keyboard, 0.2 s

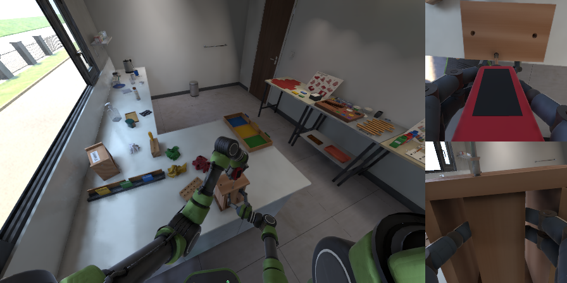R 130 824 414, -41 0 91, 91 0 41, 53, tips 0 -34 144, 12 37 146, -12 37 146. L 118 623 416, -1 100 -1, 93 2 36, 35, tips 0 27 144, 12 -26 146, -12 -24 146. Base. Head -6 43. Camera 1827, 0 69 73, 100 0 0

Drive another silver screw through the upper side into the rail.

R> x15 L> f2 w1 x15
